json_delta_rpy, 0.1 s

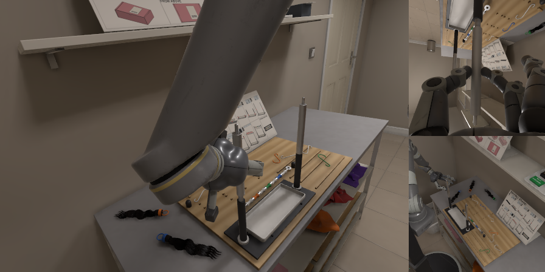R 492 139 303, 7 -84 -54, 100 8 2, 16, tips 0 -21 176, 30 94 177, 0 18 178, -30 94 176. Base. Camera 314 541 588, 49 -76 -42, -86 -49 -12

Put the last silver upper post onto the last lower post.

{"arm": {"position": {"x": 0.1, "y": 0.1, "z": -2.6}, "grip": 0.01, "thumb": {"thumb_x": 0.0, "thumb_y": 1.0, "thumb_z": 0.0}, "middle": {"middle_x": 0.0, "middle_y": -3.0, "middle_z": -1.0}}}
